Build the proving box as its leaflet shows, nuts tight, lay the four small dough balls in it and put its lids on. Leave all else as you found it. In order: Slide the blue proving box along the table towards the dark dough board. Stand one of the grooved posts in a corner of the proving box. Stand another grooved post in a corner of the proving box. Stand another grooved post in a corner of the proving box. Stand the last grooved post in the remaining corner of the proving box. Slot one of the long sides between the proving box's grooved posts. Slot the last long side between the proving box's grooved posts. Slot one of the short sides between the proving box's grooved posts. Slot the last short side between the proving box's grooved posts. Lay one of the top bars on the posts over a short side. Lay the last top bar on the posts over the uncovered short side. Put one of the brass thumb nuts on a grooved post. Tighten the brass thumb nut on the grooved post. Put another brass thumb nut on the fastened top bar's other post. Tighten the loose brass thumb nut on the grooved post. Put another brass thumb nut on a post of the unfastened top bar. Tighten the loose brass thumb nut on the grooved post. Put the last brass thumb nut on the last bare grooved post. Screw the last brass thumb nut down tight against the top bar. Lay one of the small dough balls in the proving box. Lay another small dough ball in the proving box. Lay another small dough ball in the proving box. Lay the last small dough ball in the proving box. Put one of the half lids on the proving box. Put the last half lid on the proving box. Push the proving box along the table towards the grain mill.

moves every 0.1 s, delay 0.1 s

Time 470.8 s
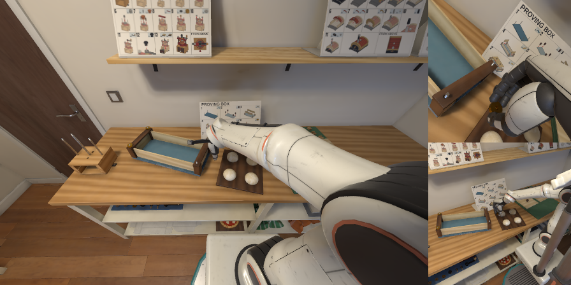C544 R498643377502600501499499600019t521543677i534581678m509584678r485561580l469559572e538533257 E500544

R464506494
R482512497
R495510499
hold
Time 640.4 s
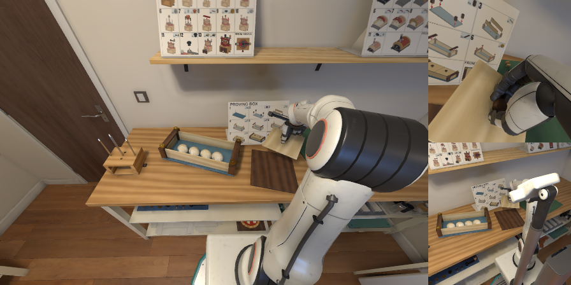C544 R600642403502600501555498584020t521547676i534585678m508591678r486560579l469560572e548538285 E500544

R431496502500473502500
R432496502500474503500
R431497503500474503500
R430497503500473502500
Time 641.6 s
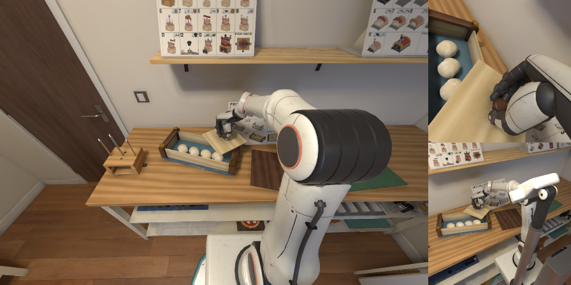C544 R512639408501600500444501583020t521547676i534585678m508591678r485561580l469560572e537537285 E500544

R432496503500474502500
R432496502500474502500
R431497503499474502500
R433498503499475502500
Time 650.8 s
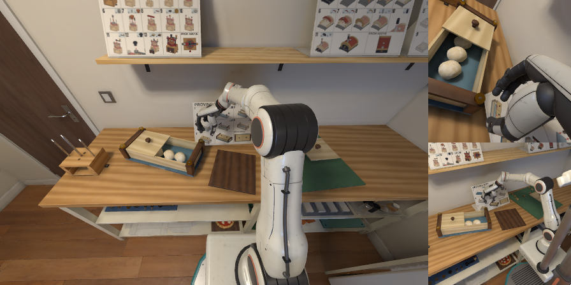C544 R494638417500600499417500556046t521533677i534600678m509600678r486557594l470556585e533546304 E500544

R569504501500515499500
R568504501500515499500
R567504500500514498500
R569504500500515498500
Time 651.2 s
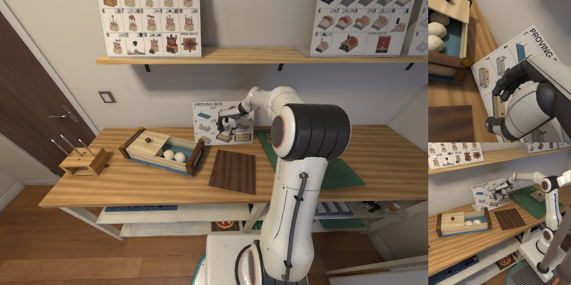C544 R524640417499600499432499573046t521533677i534600678m509600678r486557594l470556585e541543299 E500544

R568504501500515499500
R568504501500515499500
R567504501500514499500
R567504501500514499500
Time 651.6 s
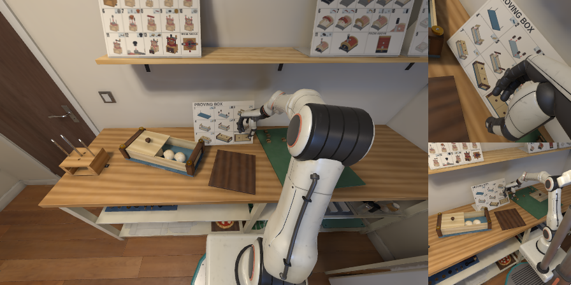C544 R553643417499600500450500587046t521533677i534600678m509600678r486557594l470556585e548543298 E500544

R568504501501515498500
R567504501501515498500
R566504501500515499500
R569504501500515499500
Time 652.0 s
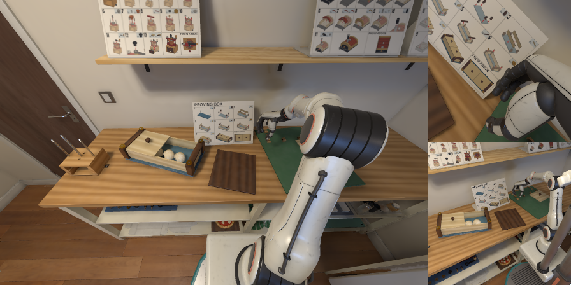C544 R582645417499600500470499595046t521533677i534600678m509600678r486557594l470556585e556545299 E500544

R568504501501515498500
R567504501501515498500
R568504501501515498500
R567504501501515499500
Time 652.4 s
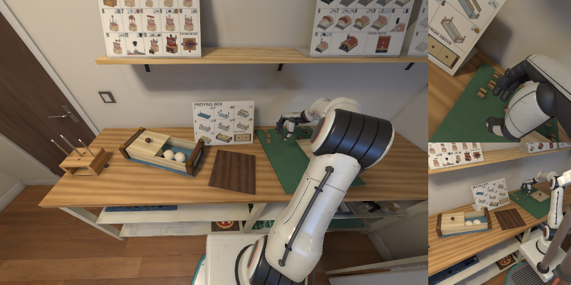C544 R612647417499600501492499600046t521533677i534600678m509600678r486557594l470556585e566550303 E500544

R568503501501515498500
R566503501501515498500
R567504501501515498500
R566504501501515498500
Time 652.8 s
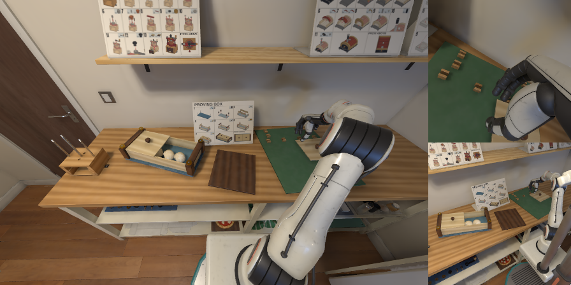C544 R641649417499600501515499599046t521533677i534600678m509600678r486557594l470556585e577559307 E500544

R566504502501515498500
R561508502501514498500
R550513501501511499500
R531517501501507498500
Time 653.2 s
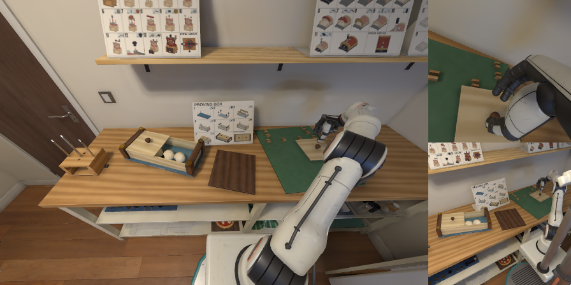C544 R666651417499600501533499594046t521533677i534600678m509600678r486557594l470556585e589573312 E500544

R512519501
R500512502
hold
hold
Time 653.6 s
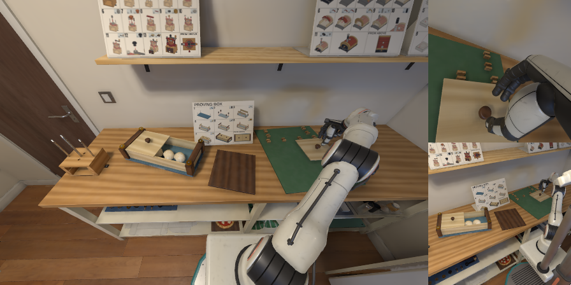C544 R678659417500600501541499591046t521533677i534600678m509600678r486557594l470556585e594581314 E500544

hold
hold
hold
R498498499
R496498499
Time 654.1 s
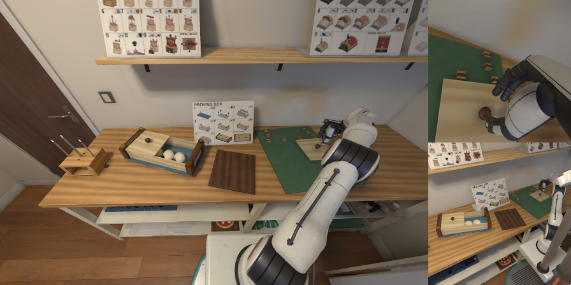C544 R678659418501600502541498591046t521533677i534600678m509600678r486557594l470556585e593581314 E500544

hold
hold
hold
R498509499500501501500
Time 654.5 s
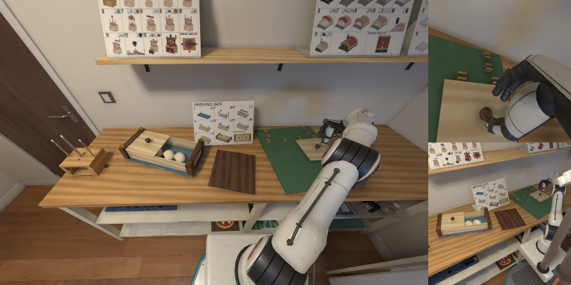C544 R677659418501600502541498591046t521533677i534600678m509600678r486557594l470556585e593580313 E500544

R497519498
R497528498
R499527499
R499524499
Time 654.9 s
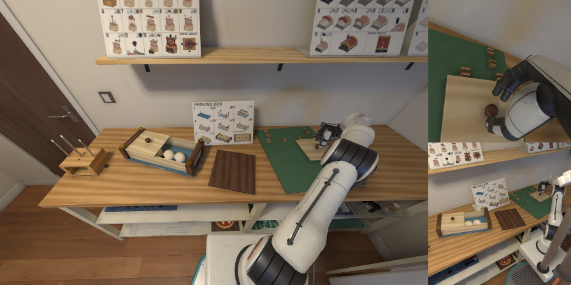C544 R676666417500600502542499591046t521533677i534600678m509600678r486557594l470556585e593581314 E500544

R499517499
R499507499
R499501499
hold
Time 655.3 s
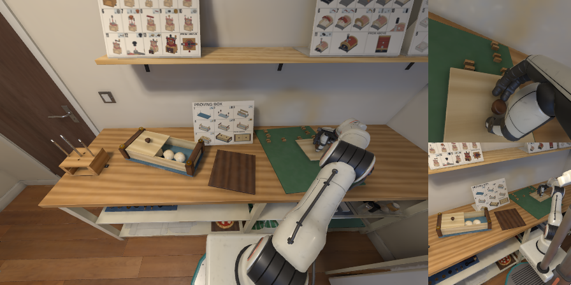C544 R676674418500600502542498591046t521533677i534600678m509600678r486557594l470556585e594584315 E500544

Rt501504500i500496500m500497500
Rt500506500i500494500m500494500
Rt500507500i500493500
Rt500508499i500493499m500494499
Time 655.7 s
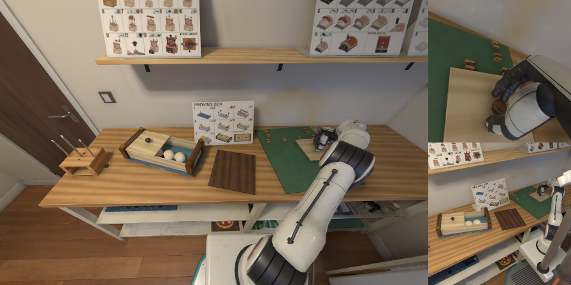C544 R676674418500600501542499591040t521535677i534595678m509596678r486557594l470556585e595584315 E500544

Rt500508499i500493499m500494499
Rt500507499i500494500m500495500
Rm500501500
Rt500505500i500496500m500501500
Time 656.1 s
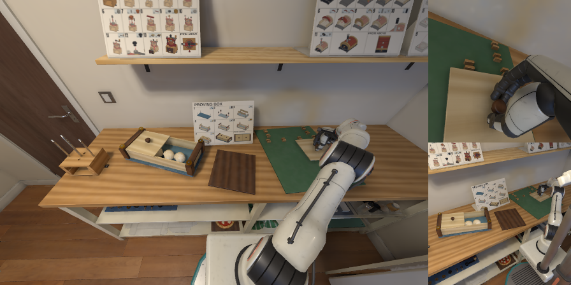C544 R676674418500600501542499591027t521541677i534587678m509590678r486557594l470556585e595584315 E500544

Rt500501500i500494500
Rt500501500i500499500
Rt501513496i498495498m500494498r500500498l500500498
Rt503526492i497490496m499489496r500500496l501500496
Rt504535488i497485494m499485494r500500496
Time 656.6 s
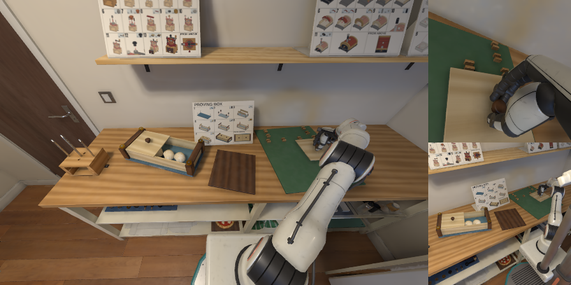C544 R676674418500600501542499591024t521542677i534585678m509591678r486557594l470556584e595584315 E500544

Rt504532489i497484494r500500496l501501496
Rm500484494r500500496l501501496
Rt504531489r500501496
Rr500501496l500501497
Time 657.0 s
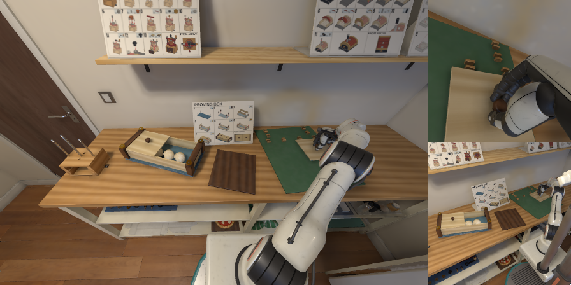C544 R676674417500600501542499591020t521546676i533584678m509590677r486557588l470556579e595584315 E500544

R499498499r500501496l500501497
R499486499
R497473498t504528490i498485495m499485494r500501496l500501497
R489460492501498499500t503523493i498488496m499488495
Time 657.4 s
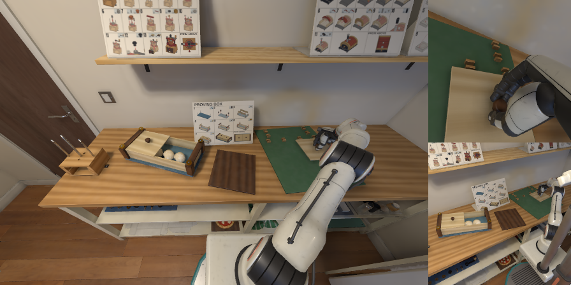C544 R676673417499600501542499591020t521546676i533584678m509590678r486558583l470558575e594584315 E500544

R475459486500495499500t503526491i498487495m499486494r499501497l500501498
R456469486500488500500t504529490i497486495m499485494r499502498l500501499
R440482490499481500500t504531489m499484494
R433491492499477501500i497486495m500484493r500502499
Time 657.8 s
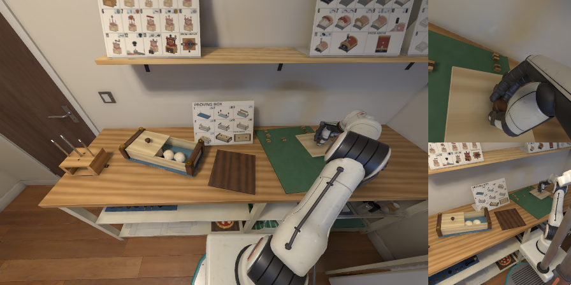C544 R666658414501600502534497594019t521546676i534583677m508590678r486559580l469559572e587568309 E500544

R430492493499476501500
R431492493499476501500
R430492494499476502500
R431493494499476502500
